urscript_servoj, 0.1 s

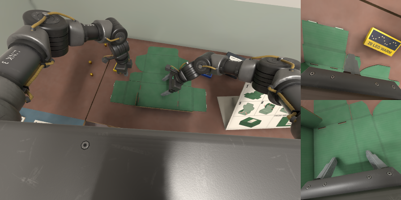R joints 60 21 -99 72 -37 2 46, 519 -49 18, 2 56 -83, 100 -4 0, 90. L joints 75 13 -111 61 -62 -2 48, 573 175 50, -1 0 -100, 100 -5 -1, 0. Torso joints 850. Base. Camera 105 4 743, 41 3 -91, 6 -100 0
servoj([1.0438, 0.3599, -1.7230, 1.2533, -0.6409, 0.0406, 0.8086]) # right
rq_move(47) # right
servoj([1.3021, 0.2269, -1.9315, 1.0719, -1.0859, -0.0309, 0.8343]) # left
rq_move(255) # left
set_torso([0.850])
set_base([0.000, 0.000, 0.0000])

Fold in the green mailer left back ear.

servoj([1.0258, 0.3368, -1.7385, 1.2094, -0.6292, 0.0424, 0.7867]) # right
rq_move(46) # right
servoj([1.2536, 0.1746, -1.9678, 0.8832, -1.0313, 0.0302, 0.7299]) # left
set_torso([0.849])
